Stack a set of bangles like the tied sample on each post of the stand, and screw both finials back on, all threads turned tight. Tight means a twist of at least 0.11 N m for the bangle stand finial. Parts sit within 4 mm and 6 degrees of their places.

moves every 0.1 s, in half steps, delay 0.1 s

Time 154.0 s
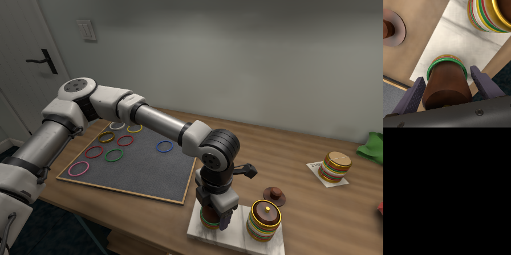C538 R507626313500600500548500412079e427560354

R500472500
R500444500
R500416500e493468495
R494408505
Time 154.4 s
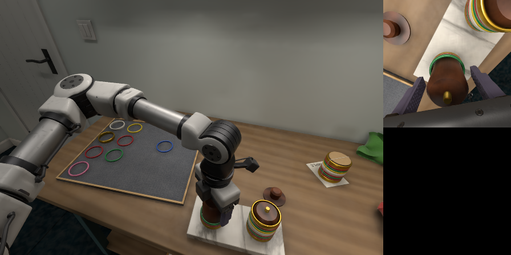C538 R507617313500600500548500412079e426555353

R472420529
R444446558
R419478581
R409498592
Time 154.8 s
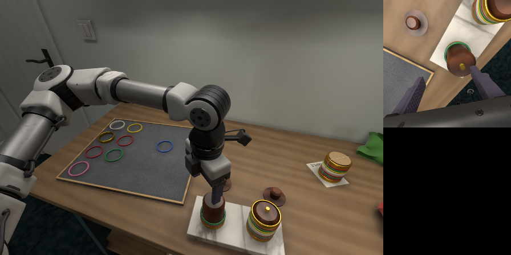C538 R500605321500600500548500412079e418551353

R408514595
R408522595
R406528596e396540486
R406530596e402540481
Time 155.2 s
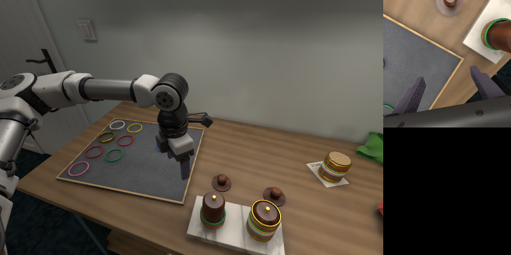C538 R479608342500600500547500412079e390558351

R408532595
R410530594
R407530593
R407530593
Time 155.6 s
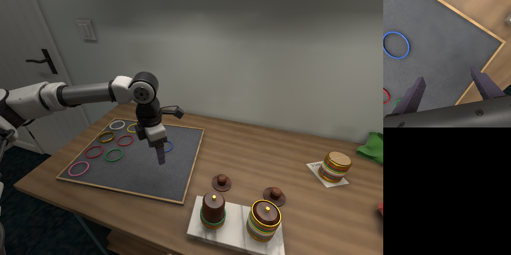C538 R463614359501600500547500412079e376563347

R408530595
R410530594501502502500
R410530594
R409530592
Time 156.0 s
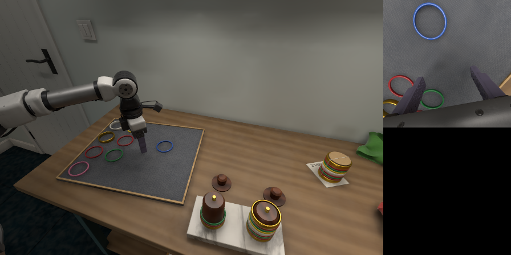C538 R445620378500600500547500412079e364568342

R411528592
R416526585
R433522568
R451516550
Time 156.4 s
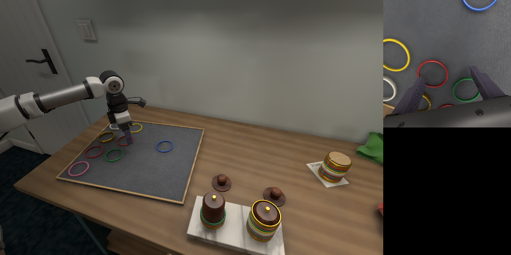C538 R427626395500600500547500412079e359571338

R475508527500500500500e501514502
Re500508500
R501500502
hold
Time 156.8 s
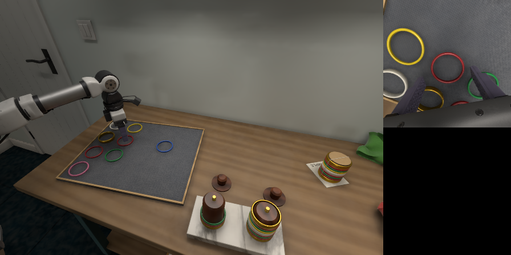C538 R423627400500600500547500412079e358573338

hold
hold
R501518497
R501536497
R502546499
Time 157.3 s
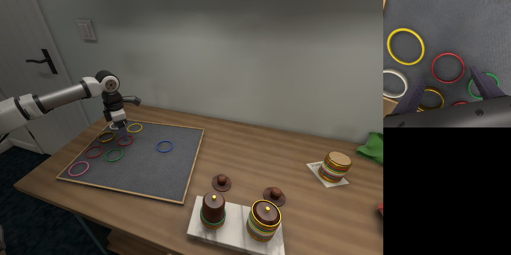C538 R423628400500600500547500412079e358573338

R501540502
R500524500
hold
R500500500
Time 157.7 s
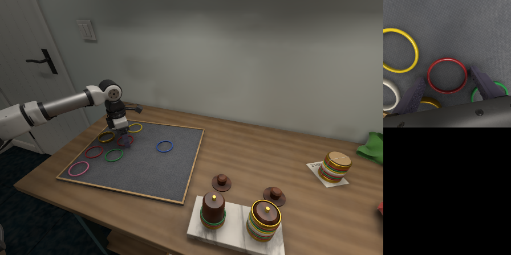C538 R423636400500600500547500412079e358577338

R500500500500500500482
hold
hold
hold
hold
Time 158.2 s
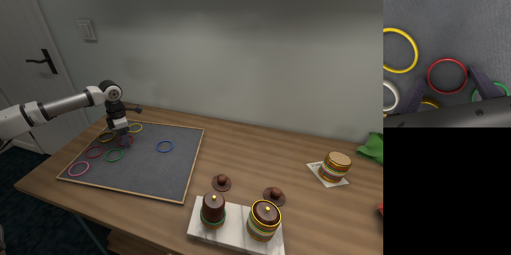C538 R423636400500600500547500412070e358577338

hold
hold
R500500500500500500493
R500500500500500500504
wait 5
R503474496
R512450488
R535438463
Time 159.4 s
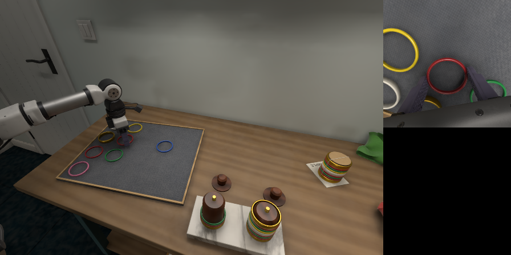C538 R423633400500600500547500412067e358576338

R561448437
R581458419
R588466411
R591470408e529486519
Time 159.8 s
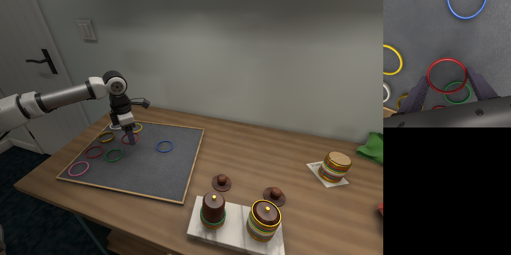C538 R436623387500600500547500412067e359570339

R591470408e535486523
R591470408e543482526
R590470406500500500500e551480529
R590472406e561480530
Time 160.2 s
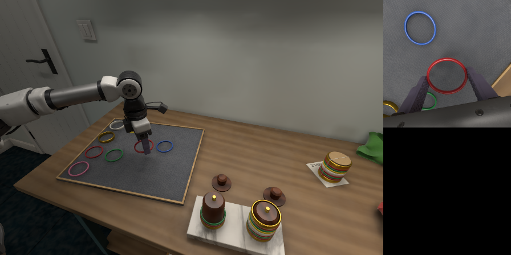C538 R456616366500600500547500412067e369565344

R591470408e570474531
R591470408
R591470408
R589472408
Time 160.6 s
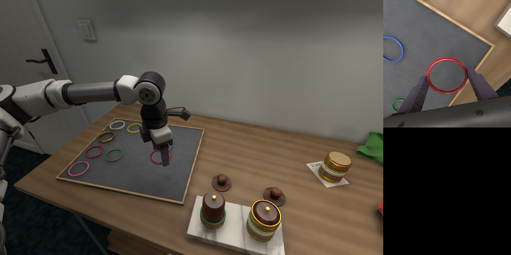C538 R472610350500600501547501412067e380561349

R589472408
R591474408499500498500
R593480407
R589488408
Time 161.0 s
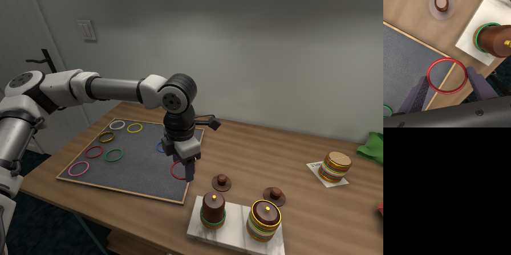C538 R492605329500600500547500412067e406553353

R583494414
R566498430
R549498450
R525500474
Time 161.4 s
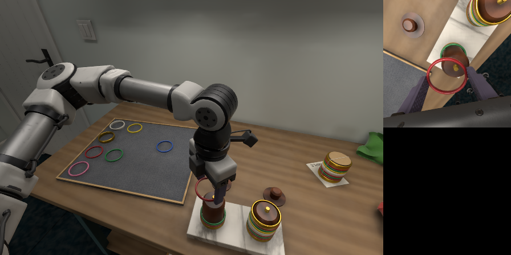C538 R506604314500600500547500412067e424549351

R509500491
hold
hold
R498526501e501522506
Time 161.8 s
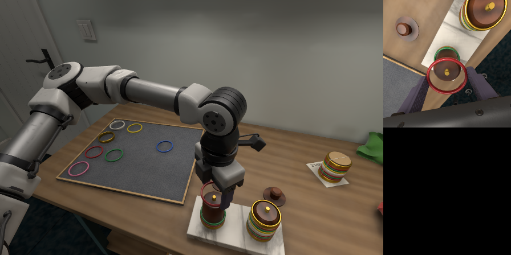C538 R507604313500600500547500412067e426549351

R498554501e500530509
R500578500e503538510
R501582502e504538509
R500572500
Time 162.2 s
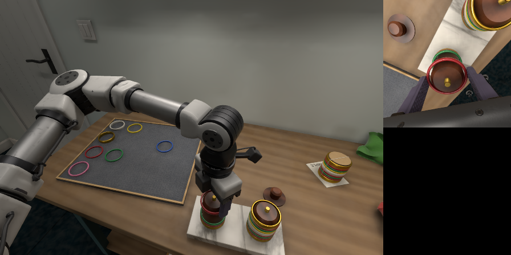C538 R507615313500600500547500412067e426554352

R500554500500500500512
R500528500
R500510500
hold
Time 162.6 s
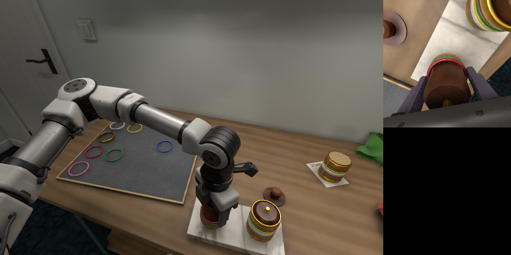C538 R507624313500600500547500412074e427560354

hold
hold
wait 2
R500472500
R500444500
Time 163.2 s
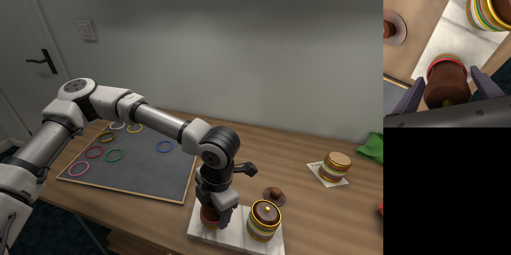C538 R507624313500600500547500412079e427560354

R498416501
R491408509
R465426539
R436458571500502500500
